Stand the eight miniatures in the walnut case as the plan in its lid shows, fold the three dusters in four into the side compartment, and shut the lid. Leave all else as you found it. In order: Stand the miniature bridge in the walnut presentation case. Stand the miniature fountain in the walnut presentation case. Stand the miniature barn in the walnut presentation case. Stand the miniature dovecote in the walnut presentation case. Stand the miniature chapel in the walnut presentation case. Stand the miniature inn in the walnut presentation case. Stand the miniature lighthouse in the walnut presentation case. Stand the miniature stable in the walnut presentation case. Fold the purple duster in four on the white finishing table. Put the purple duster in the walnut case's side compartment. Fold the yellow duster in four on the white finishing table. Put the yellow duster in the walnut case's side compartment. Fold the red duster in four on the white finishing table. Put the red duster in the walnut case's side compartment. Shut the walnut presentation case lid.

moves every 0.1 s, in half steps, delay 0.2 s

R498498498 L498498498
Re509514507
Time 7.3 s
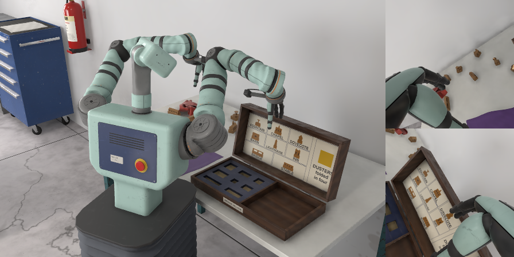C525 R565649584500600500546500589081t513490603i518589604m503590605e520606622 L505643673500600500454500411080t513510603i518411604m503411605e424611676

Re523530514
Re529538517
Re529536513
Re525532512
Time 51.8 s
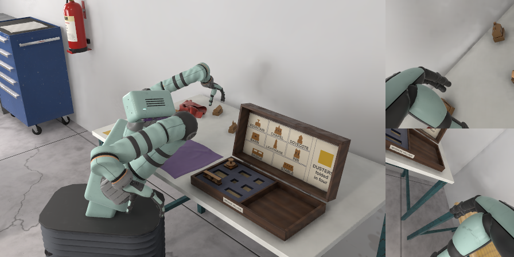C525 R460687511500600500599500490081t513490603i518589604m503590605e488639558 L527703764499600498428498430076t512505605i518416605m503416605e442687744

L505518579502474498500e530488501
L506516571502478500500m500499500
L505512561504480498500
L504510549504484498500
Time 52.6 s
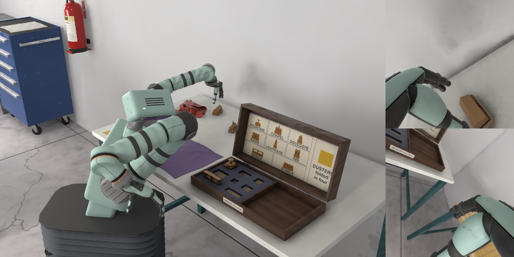C525 R460687511500600500599500490081t513490603i518589604m503590605e488639558 L530711792499600499453499412079t513506605i518415605m503415605e451681743

hold
hold
hold
hold
L500496496
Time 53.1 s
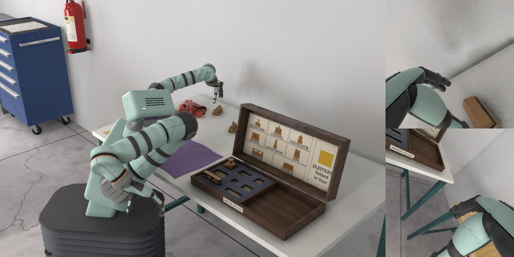C525 R460687511500600500599500490081t513490603i518589604m503590605e488639558 L530712793500600500454500411079t513506605i518415605m503415605e451681743

hold
L498494496
hold
hold
L496502498
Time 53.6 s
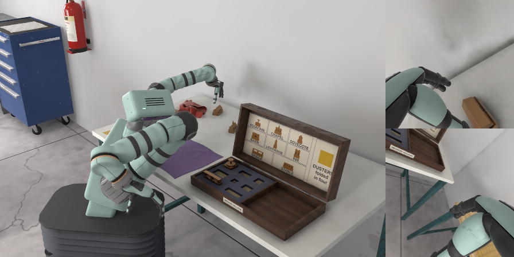C525 R460687511500600500599500490081t513490603i518589604m503590605e488639558 L530711793500600500454500411079t513506605i518415605m503415605e451681743

L496510496500500498500t500498500i500502500m500502500
L498520496t500496501i500503501
L498526496t500499500i500502500
L498530496500498500500t500498500
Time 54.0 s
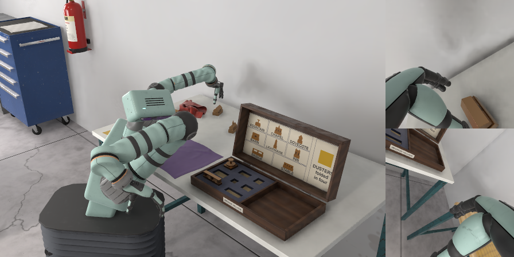C525 R460687511500600500599500490081t513490603i518589604m503590605e488639558 L530714792500600500454500411076t513505605i518416606m503415605e450681743

L498530496t500493501i500504500m500503500e500508500
L498528496t500501500i500499500m500501500
L496522498t500496500i500502500m500503500
L496514500t500503499i500499499m501500500
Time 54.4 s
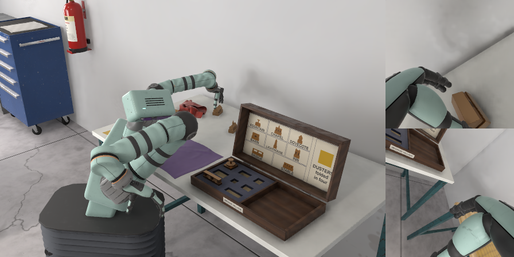C525 R460687511500600500599500490081t513490603i518589604m503590605e488639558 L530721792500600500455500411069t513501605i518419606m503418605e450683743

L496508498t500498500i500502500m500502500
L498504498t499503499i500499499m500499500
Li500499500
Lm500499500
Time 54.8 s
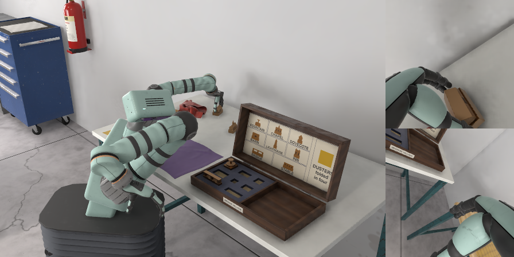C525 R460687511500600500599500490081t513490603i518589604m503590605e488639558 L530725792500600500455500411069t513501605i518419606m503419605e449683743

Lt500501500
Lt500498500i500503500m500503500
Lt500495500i500505500m500505500
Lm500505500
Lt500496500i500505500m500505500
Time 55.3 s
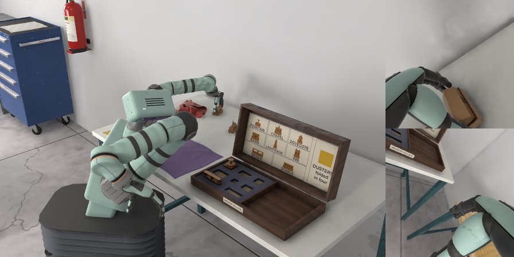C525 R460687511500600500599500490081t513490603i518589604m503590605e488639558 L530725792500600500455500411067t513501605i518421605m503421605e449683743

Lt500496500i500505500m500505500
Lt500496500i500505500m500505500
Lt500496500i500505500m500505500
Lt500499500i500505500m500505500
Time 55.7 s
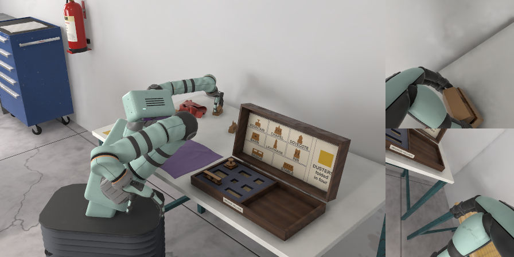C525 R460687511500600500599500490081t513490603i518589604m503590605e488639558 L530725792500600500455500411057t513496605i518427605m503427605e449683743

Lt500501500i500505500m500505500
Lt500497500i500502500m500501500
Lt501487500i500506500m500502500
Lt501479498i500511499m500505499
Lt501478498i499513499m500506499
